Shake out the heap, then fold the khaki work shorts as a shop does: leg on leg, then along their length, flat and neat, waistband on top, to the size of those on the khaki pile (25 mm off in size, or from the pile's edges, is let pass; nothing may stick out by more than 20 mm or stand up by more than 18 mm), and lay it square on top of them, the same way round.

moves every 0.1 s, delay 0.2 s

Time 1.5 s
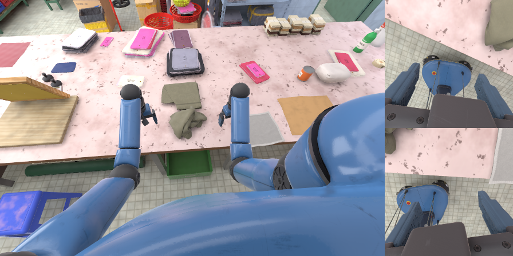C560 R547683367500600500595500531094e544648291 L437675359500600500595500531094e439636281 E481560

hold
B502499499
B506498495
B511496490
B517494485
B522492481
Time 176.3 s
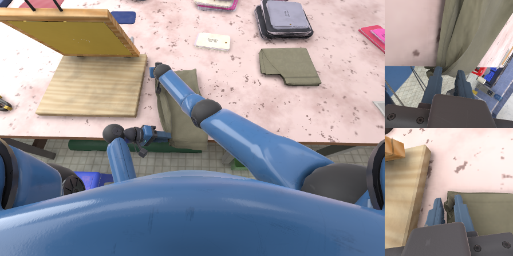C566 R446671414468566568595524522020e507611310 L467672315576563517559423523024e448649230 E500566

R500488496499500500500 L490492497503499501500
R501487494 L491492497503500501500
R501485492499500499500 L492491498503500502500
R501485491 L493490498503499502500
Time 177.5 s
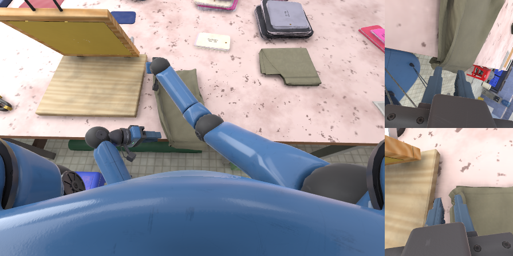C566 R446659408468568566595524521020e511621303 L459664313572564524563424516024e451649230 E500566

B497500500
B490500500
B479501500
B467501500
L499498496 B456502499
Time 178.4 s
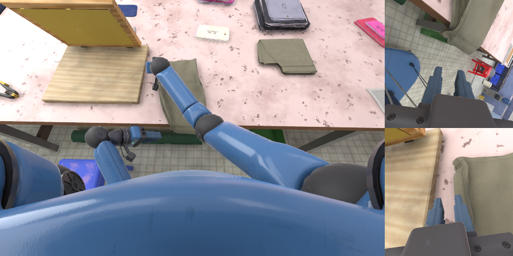C566 R446659408468568566595524521020e511620303 L459664313572564524563424516024e451649230 E500566

B436502499
B438502499
B441503500
B446502499
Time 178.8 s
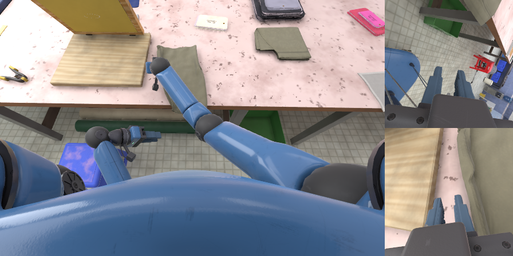C566 R446659408468568566595524521020e511621304 L459664313572564525563424516024e451649230 E500566

B454502499
B463501500
B473501500
B484500500
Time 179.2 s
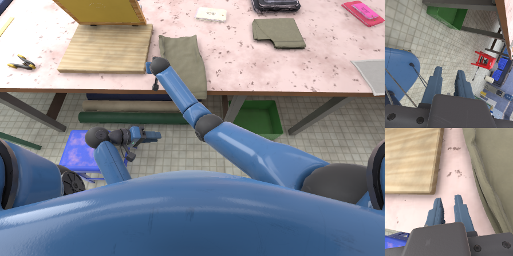C566 R446658408468568566595524521020e511621304 L459663313572564525563424516024e451649231 E500566

B494500500
hold
hold
hold
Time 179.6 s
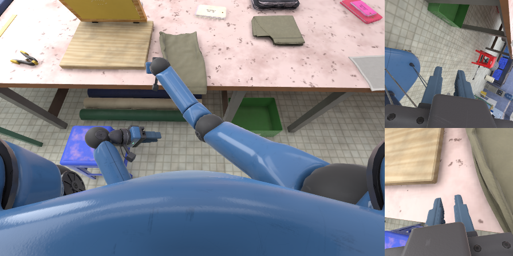C566 R446659408468568566595524521020e511621303 L459664313572564525563424516024e451649230 E500566

hold
R501498498500500500540 L500499499501500500540 B500500500
R505499497501499499540 L500500501502501501540
R510501496502498497540 L499501504503501503540
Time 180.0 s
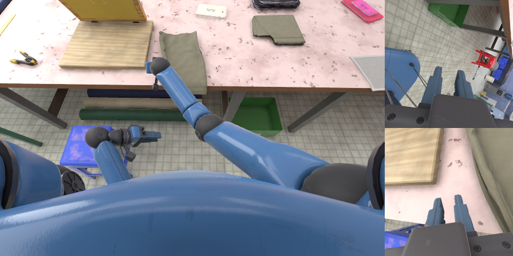C566 R447658408468568566595524521020e511621304 L459664313572564525563424515024e451649230 E500566

R517501493503497496540 L499501506506502505540
R523500490505496495540 L499501506509503506540
R528500487506494493540 L499501507510503507540
R530500485506493492537 L498502509511503509500
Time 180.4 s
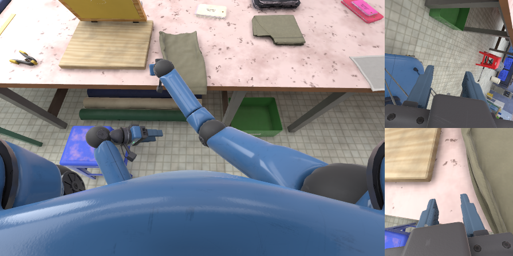C566 R454659404469567568595517527053e516628298 L458664315569566528568427507064e451648229 E500566

R530501486507494492500 L498502510512503509500
R530501487507494492500 L498502510512504509500
R529501486506494493500 L498502510512504509500
R529501486506494493500 L499502510512503509500
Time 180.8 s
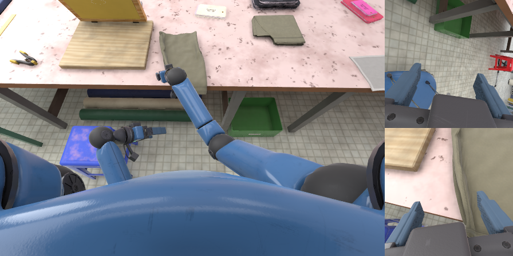C566 R465659399470564571593504536090e522635291 L457665318563569536576435493090e451648227 E500566

R528501487507494492500 L499502510512503509500
R526501488507494492500 L499503510512504509500
R524501489506494492500 L499502510512504508500
R523501489506493492500 L499502511512503508500
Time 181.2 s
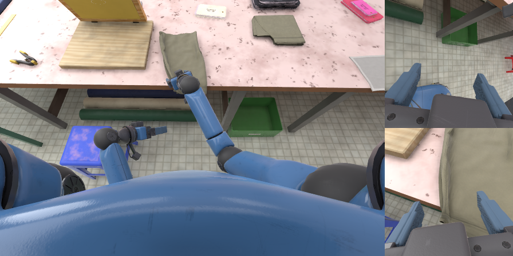C566 R479659392470560574588487545090e532644279 L457666324555570546584451475090e450647224 E500566

R522502490507493492500 L499503511512503509500
R520502490507494492500 L499503510512504509500
R518502491506494492500 L499502510512504508500
R516502492506494492500 L499502510512503509500
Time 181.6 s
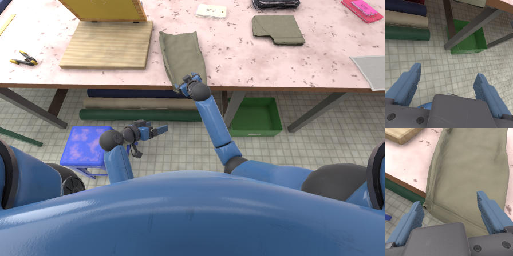C566 R489660387470556577580472552090e538647271 L457668328549567556587468462090e449646221 E500566

R514501493506495493500 L499502510511504510500
R512501493506495493500 L499502510510504510500
R512502493505495492500 L500502511509504511500
R512503493505496492500 L501503511507505512500
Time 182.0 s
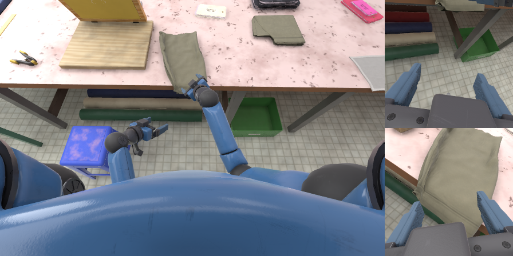C566 R495661384469553579572458556090e542649265 L456669333543563565588488453090e448646219 E500566

R511503493505497492500 L501502511507505513500
R510503494505496492500 L501502511507504513500
R511503494505496492500 L502502511507504512500
R511503493505497492500 L503502511507505512500
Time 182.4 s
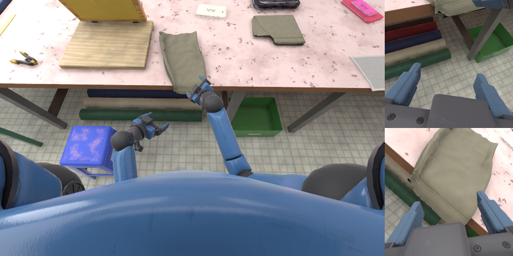C566 R500662380471550581562445556090e545650260 L457670338536563569584511447090e445646219 E500566

R510504493505497492500 L504502512507505513500
R510504494505496492500 L504502512508505513500
R510504495505496492500 L505503512508505512500
R509504495504496492500 L505503512507505512500
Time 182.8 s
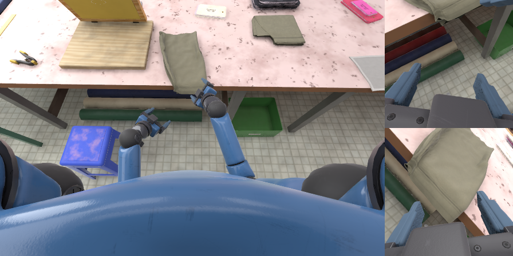C566 R505664377472548583551434555090e547651254 L458671343529561574575533443090e442647221 E500566

R508505494504496492500 L505502512507504513500
R508505494505496492500 L506502512507504513500
R508505495505496492500 L507502512507505512500
R508506495505497492500 L507503513507505512500
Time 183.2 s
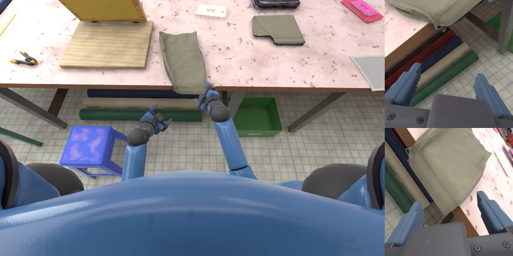C566 R509666375473545585538424553090e548651250 L461672349523558578563553443090e439648224 E500566

R508506495505497492500 L507503513507505512500
R507506495505496492500 L507502513507505512500
R506506496505496492500 L508503512507505513500
R506506496504496492500 L508503513507505513500
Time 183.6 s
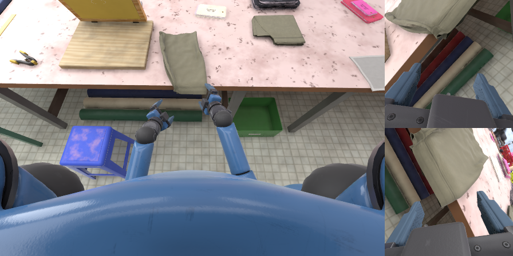C566 R512668373474543587527417549090e550651246 L464673354519553582549567445090e438648227 E500566

R505506497504496493500 L508502513508505512500
R505506497505496493500 L509502513507504512500
R504507497505496492500 L510503513507505512500
R504508498505497492500 L510503514507505512500
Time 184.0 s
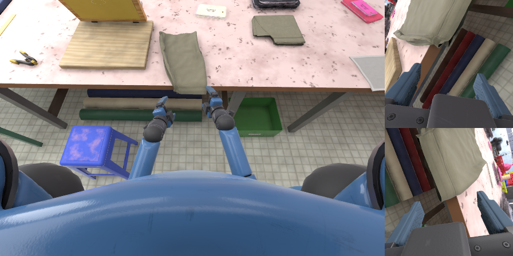C566 R515671371473539588512411544090e551651242 L468675361515546587528583451090e437650233 E500566

R503507498505497492500 L509503513507505513500
R502507498505496492500 L509502513507505512500
R502507499504496493500 L509502512507504511500
R501506499504497494500 L508502511506503510500
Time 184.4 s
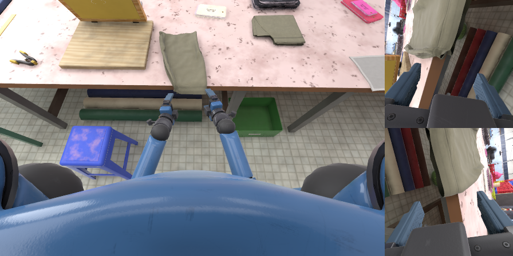C566 R516675370473536589498407537090e551651240 L472676367515539591508591459090e438650238 E500566

R500504500503498495500 L506502508504503507500
R500503500502499497500 L504500505503502504500
R500501500501499499500 L502500502501501502500
hold
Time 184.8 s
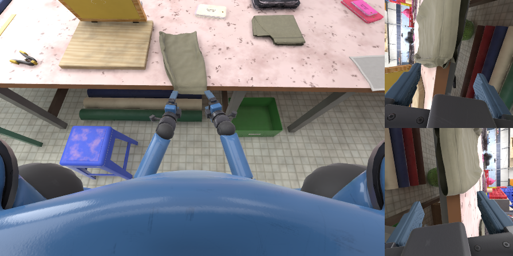C566 R516677370472534590490406532090e551651240 L475677370514534593496594466090e439651241 E500566

L500500500
hold
R500499500
L499499500
Re500504500 Le500504500
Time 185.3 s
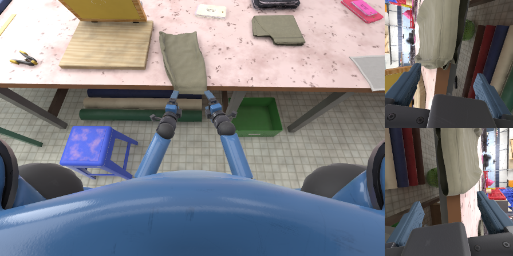C566 R516677370472534590490406532090e551651240 L476677371514534593495594466090e439651242 E500566

R500499500e500508499 Le500508500
Re500511499 Le500511500
Re500513499 Le500513500
Re500515500 Le500515500
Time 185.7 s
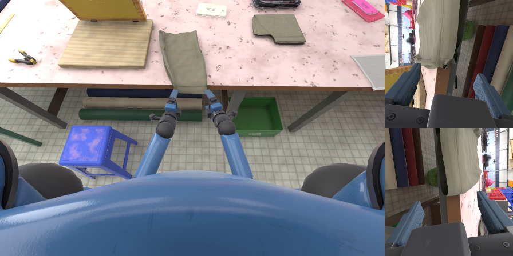C566 R516674370472534590490406532090e551651240 L475674371514534593495594466090e439651241 E500566

Re500517500 L500499500e500517500
Re500519501 Le500519501
Re500520501 Le500520501
Re500520502 Le501520502
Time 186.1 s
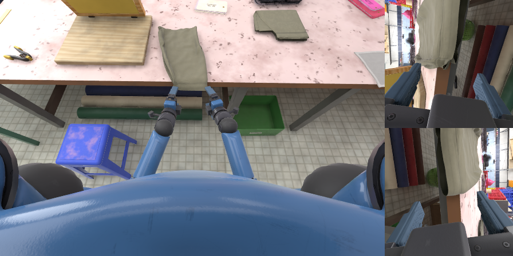C566 R516667370472534590490406533090e551651240 L475666371514534593495594466090e439651241 E500566

Re499520502 Le501520503
Re499520503 Le501520503
Re499520504 Le501520503
Re499520504 Le501520504
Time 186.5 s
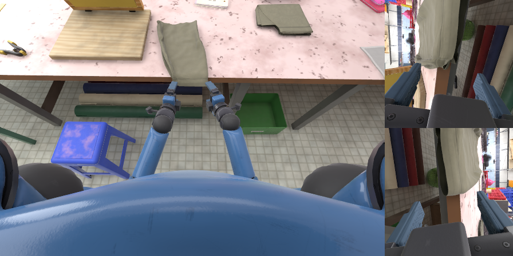C566 R516658370472534590490406533090e551651241 L475658371514534593495594466090e439651242 E500566

Re499520505 Le502520505
Re499518505 L500500500e502518505
R500500499e499515504 Le501515504
Re499512503 Le501512503
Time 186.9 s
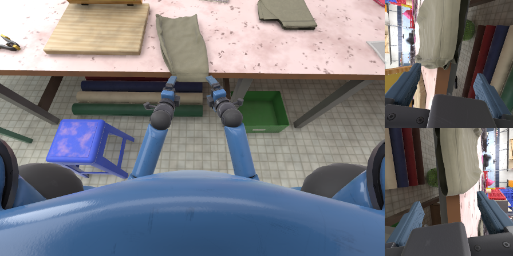C566 R516649370472534590490406532090e550651243 L475649371514534593495594466090e440651244 E500566

R500500500e499510503 Le501509503
Re499507503 L500500500
R500501500
hold
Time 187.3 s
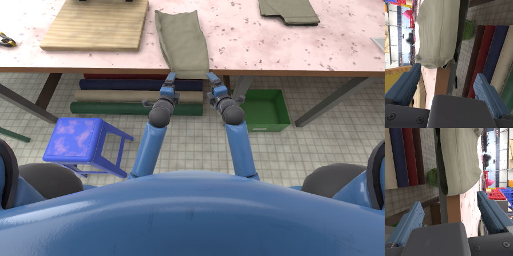C566 R516644370472534590490406532090e550651244 L475644371514534593495594466090e440651246 E500566

hold
hold
R499502502502500500496 L500503502502500500496
R499503504504500501500 L500504504505499500500
R499505507507501502500 L500506507508499499500
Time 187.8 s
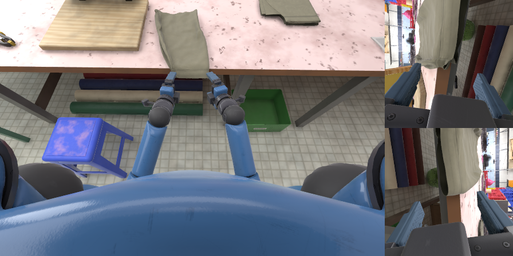C566 R516645370472533590490406532090e550651244 L475644371514534593495594467090e440651245 E500566

R499507510510501503500 L500507509510499499500
R497508513512500504500 L500507512512499499500
R497507515513501504500 L501507515513499498500
R497504516512501503500 L501505517513500498500
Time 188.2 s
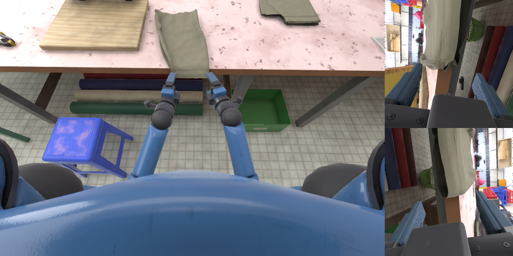C566 R516647374471521593494402520086e550651243 L475647374513521597497598479086e440651245 E500566

R495502517510500503500 L502502518511500499500
R495500519508500503500 L502500519508500499500
R495500520506501502500 L502500520506500499500
R495500518504500501500 L502500520505500500500
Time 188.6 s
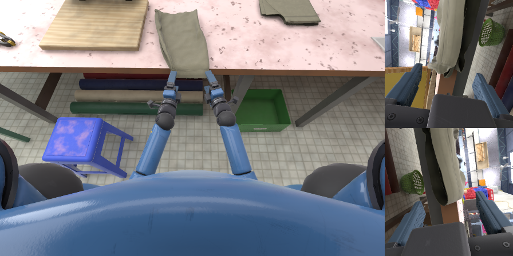C566 R514649382471504596499400503086e549651249 L476649382513503599499600497086e442651250 E500566

R494500516504499501500 L502500518504500500500
R496500513503500501500 L501500514503500500500
R497500509502500501500 L501500509502500500500
R499500504 L501499504
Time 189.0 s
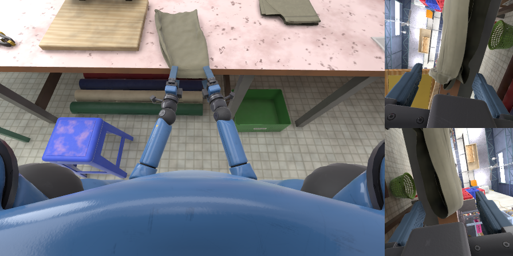C566 R511649389472496596501400496086e547651256 L477649390513496599500600504086e444651257 E500566

hold
L500500500
hold
hold
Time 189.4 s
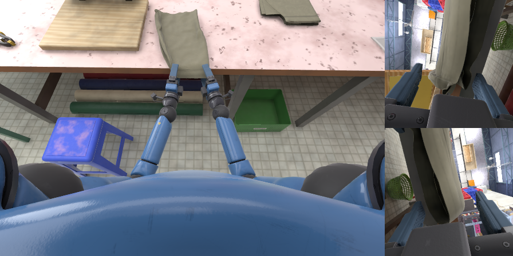C566 R511649391472495596501400495086e547650257 L477649392513495599500600505086e445650258 E500566

R500498500 L500498500
R500495500 L500495500
R500493499 L500493499
R500492498 L500492497
